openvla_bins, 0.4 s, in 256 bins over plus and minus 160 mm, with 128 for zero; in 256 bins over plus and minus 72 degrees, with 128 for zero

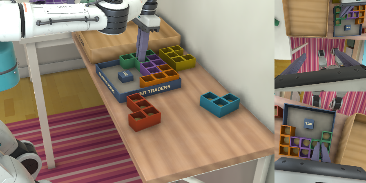R 12 -120 1306, -11 87 49, -42 -48 77, 7. L -252 -314 1259, 1 85 53, 49 46 -74, 128. Camera 637, -1 -85 -53

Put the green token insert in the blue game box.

128 129 129 128 128 128 42 128 128 128 128 128 128 255
